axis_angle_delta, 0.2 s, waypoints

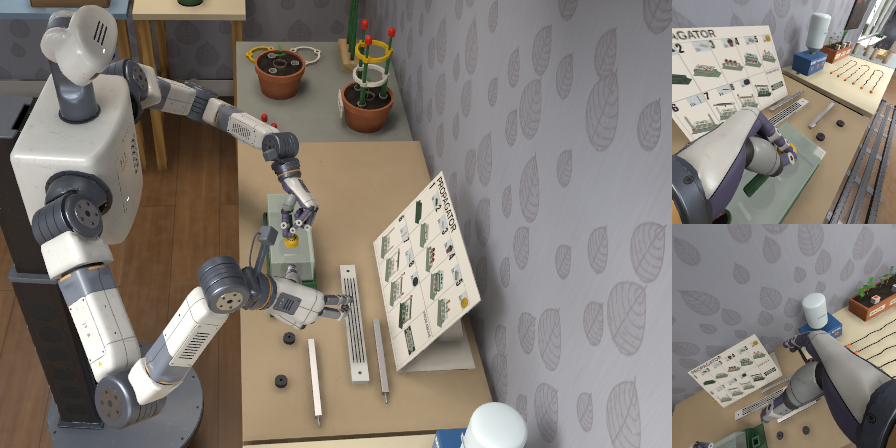R 542 -328 1244, 29 77 -57, 86 -47 -19, 96, tips 15 -12 123, 24 105 124, 6 106 125, -10 40 66, -21 39 60. L 475 83 949, -26 -62 -75, -92 39 -1, 0, tips 18 -34 124, 18 -45 123, 6 -43 73, -10 -40 64, -21 -40 58. Camera 522 -1214 2295, 3 71 -71, 100 2 7

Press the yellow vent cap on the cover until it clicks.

right position: 0.2 0.0 -0.1; rotation: -0.07 0.97 0.22 0.1; thumb: 0.0 0.0 0.0; index: 0.0 0.0 0.0; middle: -0.1 0.0 0.0; ring: 0.0 0.0 0.0; little: 0.0 0.0 0.0
left position: -0.1 0.2 -1.3; rotation: 0.89 0.46 0.03 0.6; thumb: -0.3 -0.8 -0.2; index: 0.0 0.1 -0.1; middle: 0.0 0.0 -0.3; ring: 0.0 -0.1 -0.2; little: 0.0 0.0 -0.2
